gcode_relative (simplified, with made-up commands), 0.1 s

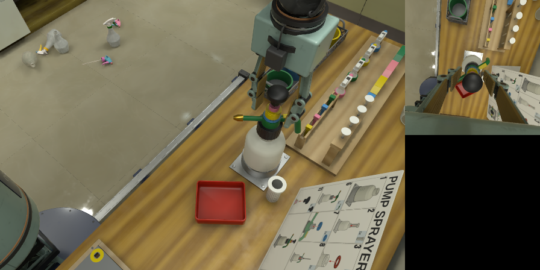R 633 -496 1016, 0 0 -100, 0 -100 0, 73. Base. Camera 179 -669 1597, 42 36 -83, 63 -78 -2

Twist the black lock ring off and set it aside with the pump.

G91 G1 X0.0 Y0.0 Z0.0 A0.2 B-0.1 C-8.7 S72.8
